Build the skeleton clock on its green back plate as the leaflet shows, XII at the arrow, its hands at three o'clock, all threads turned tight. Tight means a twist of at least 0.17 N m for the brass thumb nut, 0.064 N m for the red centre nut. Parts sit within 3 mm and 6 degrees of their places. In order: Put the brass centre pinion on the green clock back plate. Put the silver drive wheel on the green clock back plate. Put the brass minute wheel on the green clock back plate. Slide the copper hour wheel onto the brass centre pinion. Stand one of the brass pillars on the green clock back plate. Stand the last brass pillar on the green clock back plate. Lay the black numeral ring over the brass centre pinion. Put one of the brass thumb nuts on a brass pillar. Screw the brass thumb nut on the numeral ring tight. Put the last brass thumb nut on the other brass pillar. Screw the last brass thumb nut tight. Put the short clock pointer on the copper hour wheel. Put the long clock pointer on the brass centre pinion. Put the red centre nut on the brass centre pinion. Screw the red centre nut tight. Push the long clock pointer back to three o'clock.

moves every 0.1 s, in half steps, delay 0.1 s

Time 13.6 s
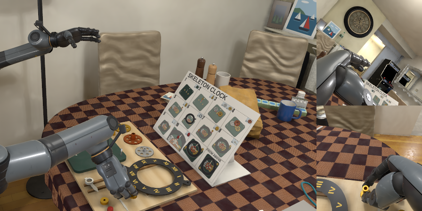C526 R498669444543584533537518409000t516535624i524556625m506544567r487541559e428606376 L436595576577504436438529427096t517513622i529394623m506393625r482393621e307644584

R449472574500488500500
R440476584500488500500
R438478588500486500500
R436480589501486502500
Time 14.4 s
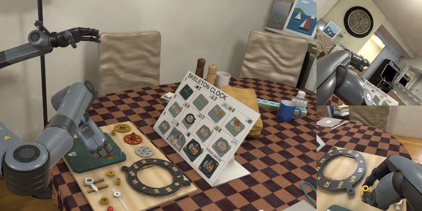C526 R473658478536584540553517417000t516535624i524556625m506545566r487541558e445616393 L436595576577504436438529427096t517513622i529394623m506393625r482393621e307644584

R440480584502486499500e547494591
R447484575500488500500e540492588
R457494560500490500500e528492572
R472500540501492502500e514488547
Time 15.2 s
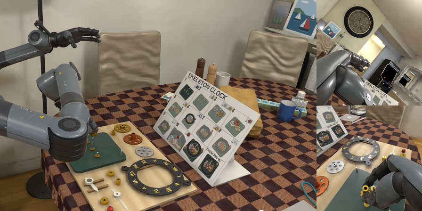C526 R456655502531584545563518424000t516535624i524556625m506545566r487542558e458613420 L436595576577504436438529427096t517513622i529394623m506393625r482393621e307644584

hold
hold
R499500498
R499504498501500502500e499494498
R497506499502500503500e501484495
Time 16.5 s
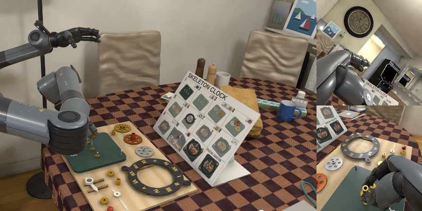C526 R456658502529584546563520425000t516535624i524556625m506545566r487542557e458608419 L436595576577504436438529427096t517513622i529394623m506393625r482393621e307644584

R500506500
R500514500e503490501
R500522500e501488506
R500528500e502496503
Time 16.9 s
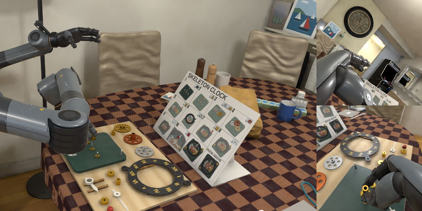C526 R456660502529584546563520425000t516535624i524556625m506545566r487542557e458608419 L436595576577504436438529427096t517513622i529394623m506393625r482393621e307644584

R499532498e499510503
R499532498
R499530498
R500528500
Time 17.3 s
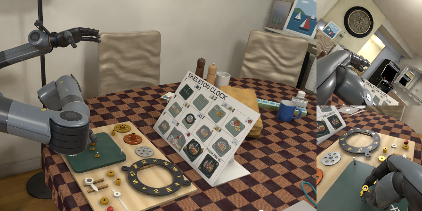C526 R456667501529584546563520425000t516535624i524556625m506545566r487542557e458609420 L436595576577504436438529427096t517513622i529394623m506393625r482393621e307644584

R500520500
R500510500
hold
R499500498498500501500
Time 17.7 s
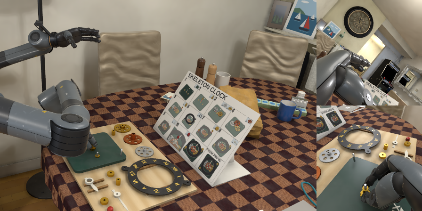C526 R456670502529584546563520425000t516535624i524556625m506545566r487542557e458611420 L436595576577504436438529427096t517513622i529394623m506393625r482393621e307644584

hold
R500500500
Rt502506498i499494498
Rt501502499i500498499
Rt500499500i500501500
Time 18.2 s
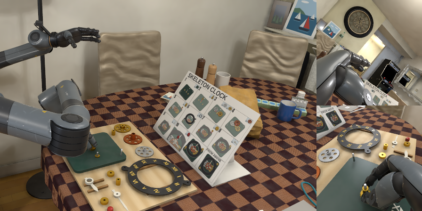C526 R456670501528584546563520425000t516534624i524556625m506545566r487542557e458611421 L436595576577504436438529427096t517513622i529394623m506393625r482393621e307644584

Rt500499500i500501500
Rt500498500i500502500
Rt500498500i500502500
Rt500495500i500506500m500500501r500499501
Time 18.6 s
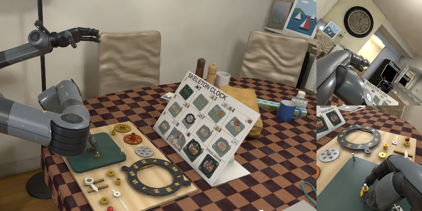C526 R456670501528584546563520425003t516532624i524558626m506545566r487542557e458611421 L436595576577504436438529427096t517513622i529394623m506393625r482393621e307644584

Rt501494500i501508500m500499505r500499505
Rm500499507r500498506
Ri500503500m500499506r500499506
Rm500500504r500500504
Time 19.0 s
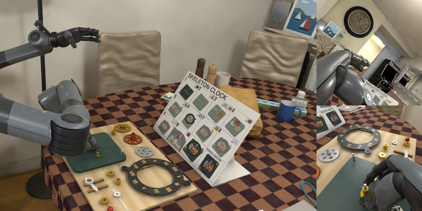C526 R456670501528584546563520425012t517527624i525566625m506544571r487540563e458611421 L436595576577504436438529427096t517513622i529394623m506393625r482393621e307644584

Rr500500503
Rt500501500m500500502
R500498500
hold
R500498500
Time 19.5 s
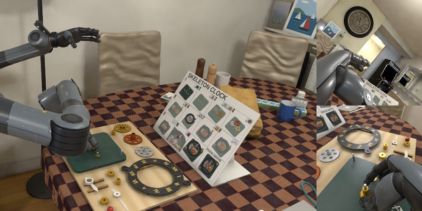C526 R456670501528584546563520425012t517527624i525566625m506544575r487540566e458611421 L436595576577504436438529427096t517513622i529394623m506393625r482393621e307644584

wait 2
R500492500
R500484500
R498470501
R500458500
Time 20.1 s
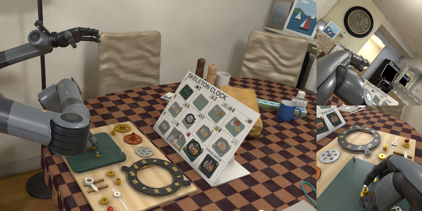C526 R456669501528584546563520425011t517527624i525566625m506544575r487540566e458610420 L436595576577504436438529427096t517513622i529394623m506393625r482393621e307644584

R505450501500498500500
R511452503497496499500
R524466505491488501500
R537482508488482503500
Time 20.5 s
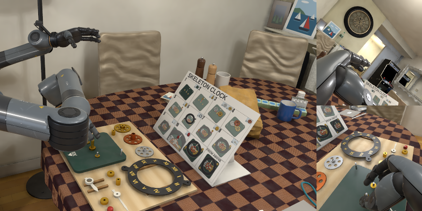C526 R457659502528585545564519425011t517527624i525566625m506544575r487540566e458605419 L436595576577504436438529427096t517513622i529394623m506393625r482393621e307644584

R551496512485476502500
R559506514482472501500
R562512515482470501500
R558514512483470503500
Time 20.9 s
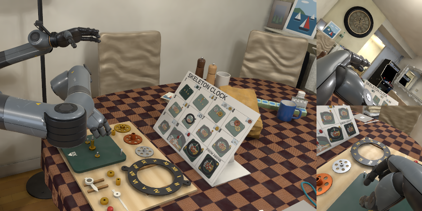C526 R467657504519590540576512436011t517527624i525566625m506544575r487540566e458602417 L436595576577504436438529427096t517513622i529394623m506393625r482393621e307644584

R547516509485476502500
R537516508489482502500
R522514506494488501500
R510512501
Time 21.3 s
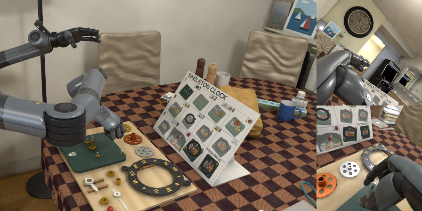C526 R477661506511594532586507450011t517527624i525566625m506544575r487540566e457601416 L436595576577504436438529427096t517513622i529394623m506393625r482393621e307644584

hold
hold
hold
Rt500498500i500502500m500500501
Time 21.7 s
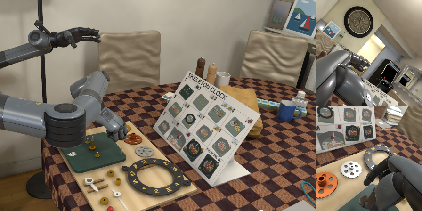C526 R478663507510594532587507452011t517527624i525566625m506544575r487540566e457602416 L436595576577504436438529427096t517513622i529394623m506393625r482393621e307644584

Rt499490501i501512501m500501511
Rt499477502i502525502m500514533
Rt500469500i503534499m500544546
Rt501470497m500558536
Ri502515496m500543515
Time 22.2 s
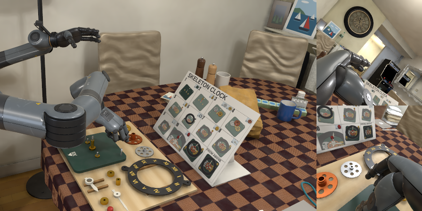C526 R478663507510594532587507452052t516506626i528591627m506557609r487540566e457602416 L436595576577504436438529427096t517513622i529394623m506393625r482393621e307644584

Rm500524501
Rm500511499
hold
R501498502t500504501i499494501m500492500
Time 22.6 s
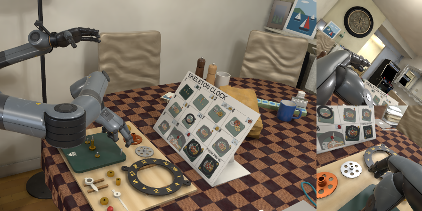C526 R478663507510594532587507452096t517488622i529606623m506604625r487540566e457602416 L436595576577504436438529427096t517513622i529394623m506393625r482393621e307644584

R501496502499498498500t500510501i499489501m500488500
R503496501t500515501i499489501m500488500
R504496500498498501500t499514501i499488500m500489500
R508496502498496501500t499513500i499488500m500488500
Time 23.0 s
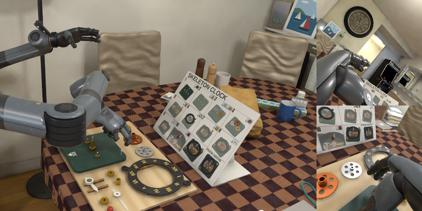C526 R478662507510594531588506452082t517497623i528596625m506595625r487540566e457601416 L436595576577504436438529427096t517513622i529394623m506393625r482393621e307644584

R514496504496494500500t500513500i499489500m500488500
R518498503496492500500t500512500i499489500m500488500
R519500505494490501500t500511500i499488500m500488500
R524502505491488501500t500509500i499488500m500488500
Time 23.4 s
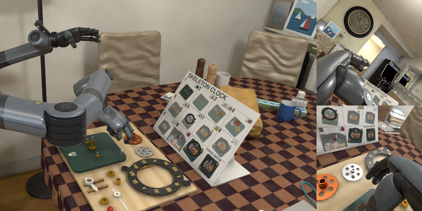C526 R481661507508595529590506456052t517513624i527582625m506581625r487540566e457601417 L436595576577504436438529427096t517513622i529394623m506393625r482393621e307644584

R527506507491486501500t500509500i499489500m500493500
R530508508491484501500t500508500i499494500m500495500
R532510507491484501500t500503500i500497500m500496500
R533510509491484501500i500498500m500499500
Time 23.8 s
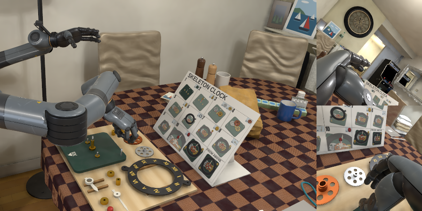C526 R487663509505597524594504465028t517524624i525568625m506570625r487540566e458601418 L436595576577504436438529427096t517513622i529394623m506393625r482393621e307644584

R533510509489484502500t500504499i500497499m500497499r500500499
R533510509489484502500t500502500i500499500m500499500r500500501
R533510509491484501500t500501500i500501500
R530510508490484499500r500500501
